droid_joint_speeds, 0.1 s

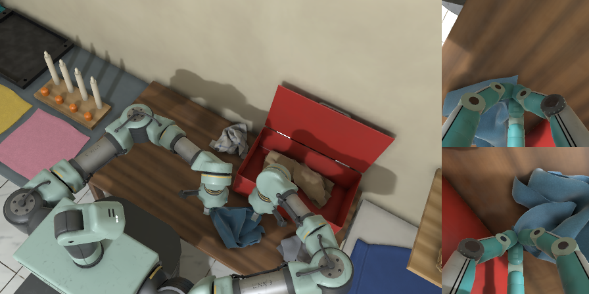R joints 122 53 -123 117 128 -89 -36, 439 -282 76, 3 0 -100, -50 87 -1, 3, tips 0 -6 147, 9 7 147, -9 6 147. L joints 93 -8 -84 95 -127 118 131, 373 -141 76, 2 0 -100, 37 93 1, 0, tips 0 2 148, 6 -5 148, -7 -3 144. Torso joints 238. Base. Camera -84 -304 1232, 49 18 -85, 49 -87 10

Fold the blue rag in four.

[0.23, 0.00, 0.05, 0.06, 0.16, -0.11, 0.05, 0.80, 0.000, 0.000, 0.000, 0.000, 0.000, 0.000, 0.000, 0.000, 0.000, 0.16, 0.08, 0.14, 0.09, -0.01, 0.17, -0.34, 0.76, 0.000, 0.000, 0.000, 0.000, 0.000, 0.000, 0.000, 0.000, 0.000, 0.006, 0.000, 0.000, 0.00]
